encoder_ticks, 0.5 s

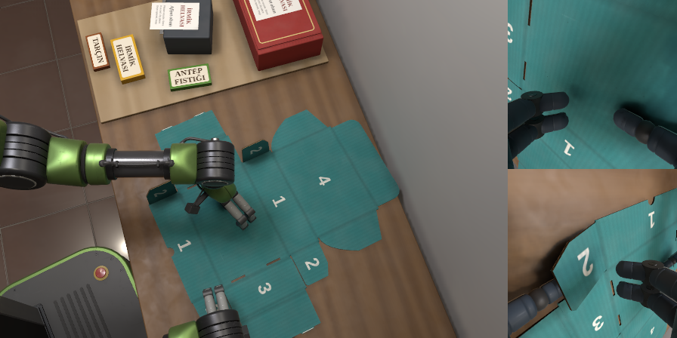R joints 12 -5 102 -4 -97 -91, 434 -223 27, 13 58 -81, 17 79 59, 45, tips 0 -32 129, 12 31 131, -12 31 131. L joints -27 23 65 -8 -96 -47, 558 -59 15, 14 -46 -88, -24 84 -48, 42, tips 0 29 127, 12 -30 131, -12 -30 131. Torso joints 729. Base. Camera 433 -381 1208, 16 31 -94, 89 -46 0
2189,1988,3212,2003,947,1018,45,0,-32,129,12,31,131,-12,31,131,1742,2309,2792,1953,958,1512,42,0,29,127,12,-30,131,-12,-30,131,729,0,0,2048

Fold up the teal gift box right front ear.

2092,1983,3297,2003,854,1145,45,0,-32,129,12,31,131,-12,31,131,1748,2307,2766,1965,994,1508,61,0,54,134,12,-31,130,-12,-31,130,728,0,0,2048
